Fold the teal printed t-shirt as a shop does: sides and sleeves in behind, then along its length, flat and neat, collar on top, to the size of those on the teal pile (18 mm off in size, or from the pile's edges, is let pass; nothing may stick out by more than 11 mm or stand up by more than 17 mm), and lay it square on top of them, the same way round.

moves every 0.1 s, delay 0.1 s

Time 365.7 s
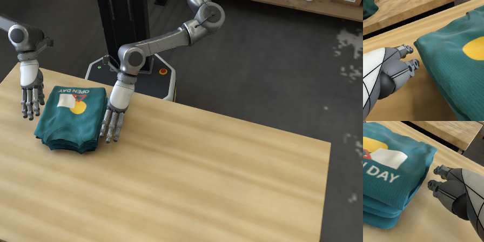C554 R375771472526596492492494401039t530605601i529655604m504666610r481657605e291714553 L436771450473596497512506599039t530395601i529345604m504334610r481344605e523729532

R504499501e504498495 L495499502
R504499501 L495499502
R504499500 L496498501
R505499500 L496498501
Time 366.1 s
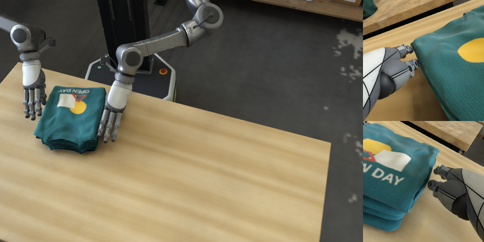C554 R377770472526596492492494401039t530605601i529655604m504666610r481657605e292713552 L434771450473596497512506599039t530395601i529345604m504334610r481344605e521729532

R505499501 L496498501
R504499501 L496499501
L497499501
R501499501
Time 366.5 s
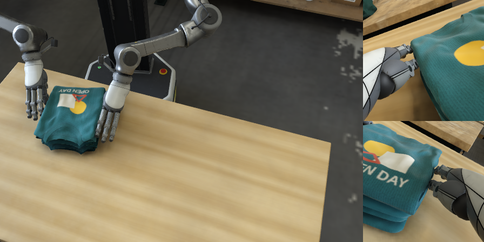C554 R379770472526596492492494401039t530605601i529655604m504666610r481657605e293714551 L433770450473596497511506599039t530395601i529345604m504334610r481344605e520729531

hold
hold
hold
R498499501 L503499501
R495499501500499501500 L505499501
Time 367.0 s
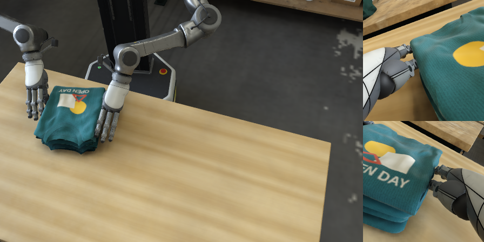C554 R378770472526596492491494401039t530605601i529655604m504666610r481657605e293714551 L433770450473596497511506599039t530395601i529345604m504334610r481344605e520729531

R494499502 L506499501500500499500
R494499501 L506499502
R493500498 L506499506
R492499494 L507499510
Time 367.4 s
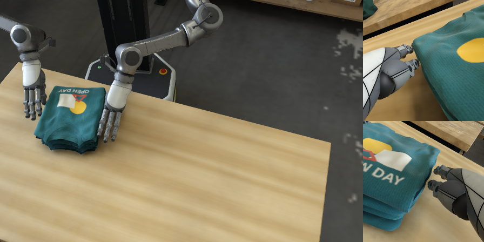C554 R376771472525596492492494400039t530605601i529655604m504666610r481657605e292713552 L435770451474596497512506599039t530395601i529345604m504334610r481344605e522729533

R493499491 L508499513e510499505
R494498491 L508500513e510498505
R496499495 L505500508
hold
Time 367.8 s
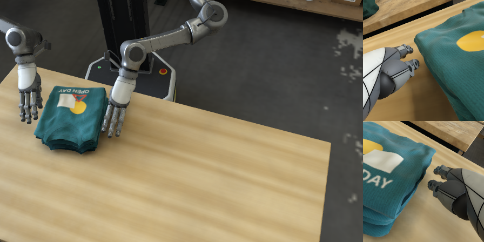C554 R373770468525596492492494400039t530605601i529655604m504666610r481657605e291712552 L438771455474596497511506599039t530395601i529345604m504334610r481344605e526729535

L500499501
hold
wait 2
R500500495 L499500493
R500502489 L497502485
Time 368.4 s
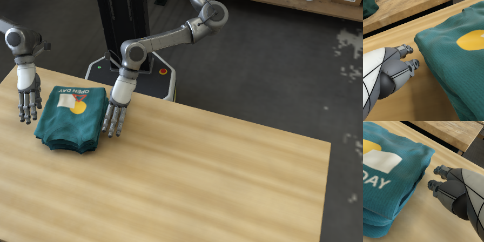C554 R373771468525596492492494400039t530605601i529655604m504666610r481657605e292712552 L438771455474596497512506599039t530395601i529345604m504334610r481344605e526729534

R500503486 L496503481
R500503488 L497503483
R503500493 L496500491
R506498498 L494498498
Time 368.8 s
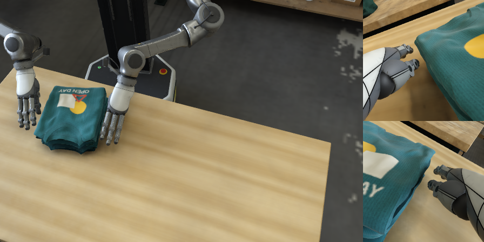C554 R373772462525597493493494400039t530605601i529655604m504666610r481657605e295712549 L437772447474597498512505599039t530395601i529345604m504334610r481344605e521728531

R508498501 L494498502
R508499501e506500494 L494499502
R507498500 L494498501
R505497500 L496497501
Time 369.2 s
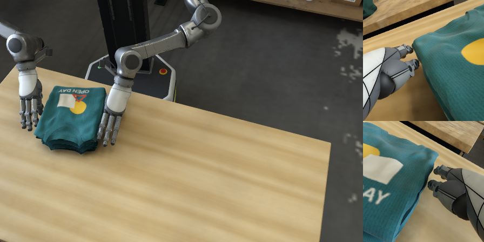C554 R376772462525597492492494400039t530605601i529655604m504666610r481657605e296713547 L434772447474596497512506599039t530395601i529345604m504334610r481344605e519729530

R504496501 L497496502
R504495501t500499501 L496496502
R505495500 L496495502
R505495500 L495495502
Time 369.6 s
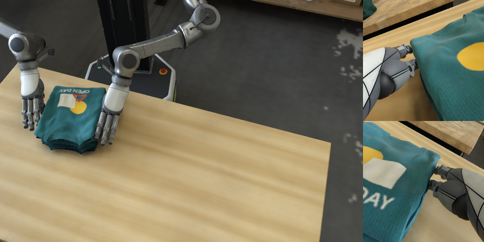C554 R378770462525596492492494400039t530605601i529655604m504666610r481657605e297712546 L432771447474596497511506599039t531395601i529345604m504334610r481344605e518729530

Rt500499500 L496497501
Rt500500499
hold
L502498501
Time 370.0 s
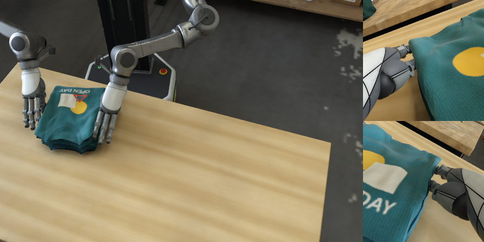C554 R379770462525596492492494400040t530604601i529655604m504666610r481657605e298712546 L431770447474596497511506599039t530395601i529345604m504334610r481344605e518728529

R495497502t500501500 L505497501
R490496502 L508496500
R489497502 L509497500
R491499502 L508499500
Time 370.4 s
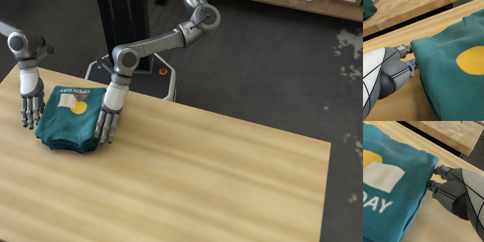C554 R376769462525596492492494400039t530605601i529655604m504666610r481657605e295711548 L434769447474596497511506599039t530395601i529345604m504334610r481344605e520728530

R492500502 L509500500
R492501504t500499500 L509501502
R497502514 L507502513
R502502525e493503509 L504503525e512504511
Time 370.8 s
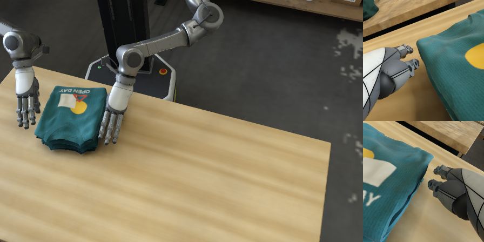C554 R373770463525596492492494400039t531605600i529655604m504666610r481657605e293711550 L437769448474596497512506599039t530395601i529345604m504334610r481344605e523728532

R504503531t500500501e492504510 L503503531e513505512
R503503532 L503503531e512507513
R504504532 L502504531e511508513
R504503528 L502504528e510506512
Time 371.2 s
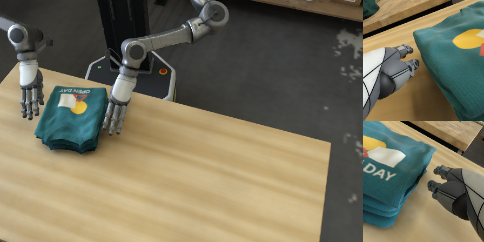C554 R374771476525596492492493401039t530604601i529655604m504666610r481657605e289713556 L438771460474596497511506599039t530395601i529345604m504334610r481344605e529731538

R506503518501500500500 L499503518
R508500506 L495500507
R508499500 L493499502
R507498499 L493499501
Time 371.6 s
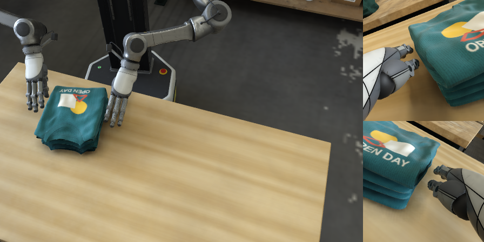C554 R377772482525596492492494400039t530605601i529655604m504666610r481657605e289715556 L437772466474596497511506599039t530395601i529345604m504334610r481344605e529732540

R507497500 L495497501
R505496501 L496496502
R504496501 L496496502
R504496501 L496496501
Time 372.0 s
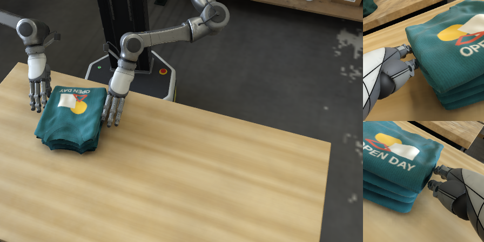C554 R379771482525596492492494400039t530605601i529655604m504666610r481657605e291715555 L435771467474596497511506599039t530395601i529345604m504334610r481344605e528733539

R504496500 L496496501
R504496500 L495496501
R503497501 L497497502
hold
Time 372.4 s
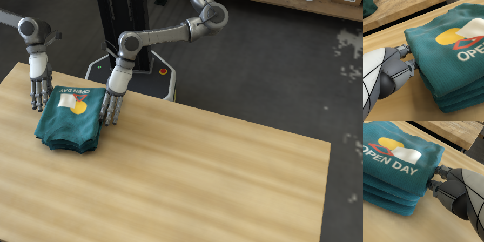C554 R381770481525596492492494400039t530605601i529655604m504666610r481657605e292715554 L433770467474596497511506599039t531395601i529345604m504334610r481344605e527732538

Rt500499501 L500499501
R499499501
R495498501t500499500 L504497500
R491497502 L508496500
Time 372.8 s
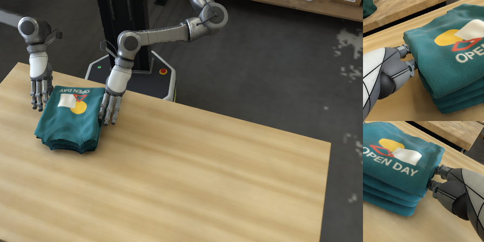C554 R380769482525596493492494400040t530604601i529655604m504666610r481657605e291715554 L434770467474596497511506599039t530395601i529345604m504334610r481344605e527732538

R490497502t500501500 L510497500
R491499502 L510499500
R491500501 L509500500
R492500501 L508500500
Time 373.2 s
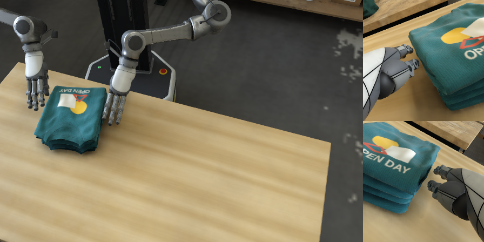C554 R376769482525597493492494400039t530605601i529655604m504666610r481657605e288714557 L438769466474596497512506599039t530395601i529345604m504334610r481344605e530731540

R495500501 L505500501
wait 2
R500499501
L501499500
R497497502 L503497500
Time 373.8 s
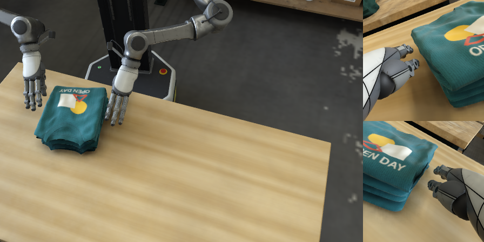C554 R374769482525596493492494400039t530605601i529655604m504666610r481657605e287713558 L439769466474596498512506599039t530395601i529345604m504334610r481344605e531731540

R494494502 L506494501
R491492503 L509491501
R489489503e491487505 L512489501
R487485505e490483506 L513486503
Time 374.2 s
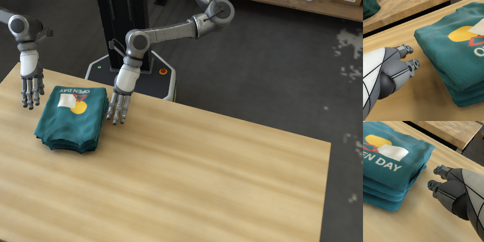C554 R371767483525596493492494400039t530605601i529655604m504666610r481657605e284710560 L442767466474596497512506599039t530395601i529345604m504334610r481344605e534728541

R485482506500500501500 L514482505500500499500
R485481507502500502500 L513480508501500498500
R486480507503500503500 L512479509502500497500e510478496
R488479507503500503500 L512479509503500496500e509477495
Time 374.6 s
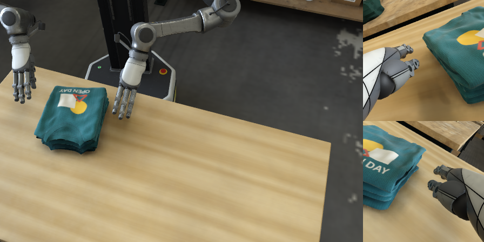C554 R365760485523597494492496400039t530605601i529655604m504666610r481657605e280701562 L448760469476597498511505599039t530395601i529345604m504334610r481344605e540721542

R489479507504501503500 L511479510503500496500
R490479508504500503500 L510479512503500496500
R490479509503500504500 L510479512503500496500
R491479508503500504500 L510480513503500496500
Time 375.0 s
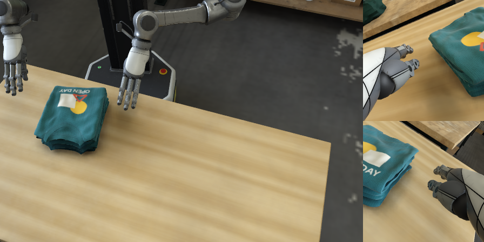C554 R360751488519598498492500400039t530605601i529655604m504666610r481657605e277692564 L453751473481598502511500599039t530395601i529345604m504334610r481344605e543713541

R493480508503500503500 L509480513503500496500
R494480508503500503500 L509480513502500496500
R495480509503500503500 L508480514502500496500
R497480509503500503500e500480499 L509480515503500497500e502491499
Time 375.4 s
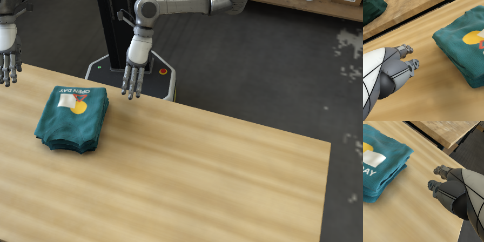C554 R357743491514599502491504400039t530605601i529655604m504666610r481657605e276684565 L457743478486599505511497599039t530395601i529345604m504334610r481344605e546706541

R498481509503500503500 L508481515503500497500e506481500
R499483508503500502500 L507484513502500497500
R499486507502500502500 L505485511
R500490506 L504489509501500498500
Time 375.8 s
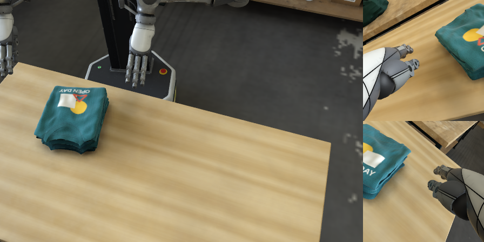C554 R356735495511599506491507401039t530605601i529655604m504666610r481657605e276677565 L460736484491599508510493599039t530395601i529345604m504334610r481344605e549699542

R500492505501500501500 L503493507
R500495502 L501496504
hold
L500499501
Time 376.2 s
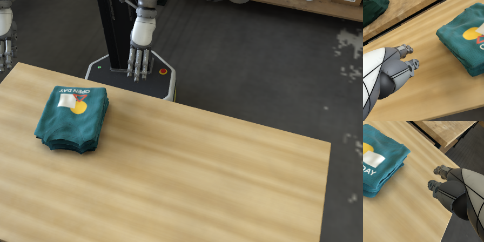C554 R356733496510599507491508401039t530605601i529655604m504666610r481657605e276676565 L461733486492599509510492599039t530395601i529345604m504334610r481344605e549697542

hold
hold
L500499501t498510510i500505506m501503503
Lt491540529i498518518m501513512r502506507
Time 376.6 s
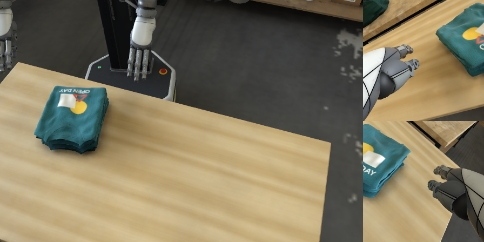C554 R356733496510599507491508401039t530605601i529655604m504666610r481657605e276676565 L461733486492599509510492599040t530397603i529346606m504335611r481344605e549697542

Lt484576535i497527523m502529520r504514513
Lt482596521i497534522m502538518r506531521
Lt488571505m501533512r505533518
Lt494542495i499514506m500521505r503518509
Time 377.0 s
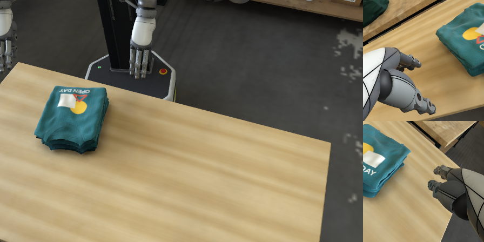C554 R356733496510599507491508401039t530605601i529655604m504666610r481657605e276676565 L461733486492599509510492599098t511493637i525382633m507376633r487374627e549697542

Lm500511502r502513504
Lr501507502
hold
Rt498490510i499495506m501497503r500499500
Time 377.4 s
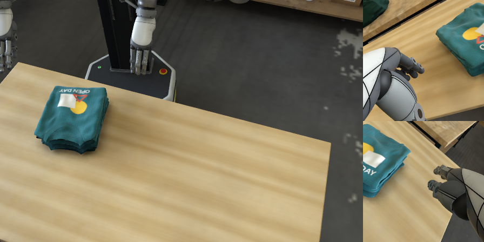C554 R356733496510599507491508401039t530605601i529655604m504666610r481657605e276676565 L461733486492599509510492599103t509510633i525387635m507387635r489387631e549697542

Rt491460529i498485516m501487512r502493507
Rt484424535i497468525m502471520r504483515
Rt482404521i497467522m501461518r506474518
Rt488429505i498476513m501467512r506466518
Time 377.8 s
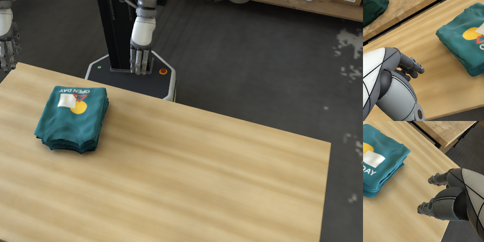C554 R356733496510599507491508401081t515532638i526624630m506635631r485638621e276676565 L461733486492599509510492599103t509510633i525387635m507387635r489387631e549697542

Rt494460496i499489505m500480505
Rt498483496m500489502r501486505
hold
hold
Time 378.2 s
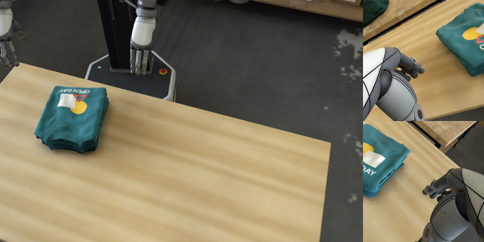C554 R356733496510599507491508401104t509491633i525611635m506613635r488613631e276676565 L461733486492599509510492599103t509510633i525387635m507387635r489387631e549697542

hold
hold
hold
hold
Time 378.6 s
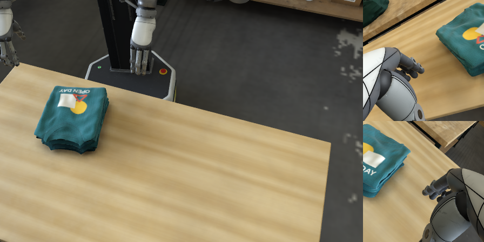C554 R356733496510599507491508401104t509490633i525610636m506613635r488613631e276676565 L461733486492599509510492599103t509510633i525387635m507387635r489387631e549697542

hold
hold
hold
hold
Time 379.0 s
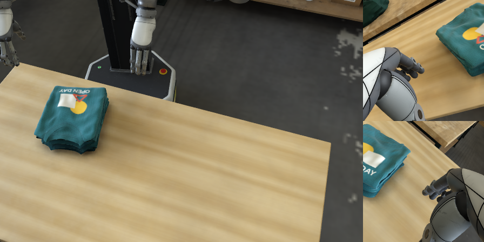C554 R356733496510599507491508401104t509490633i525610636m506613635r488613631e276676565 L461733486492599509510492599103t509510633i525387635m507387635r489387631e549697542

done
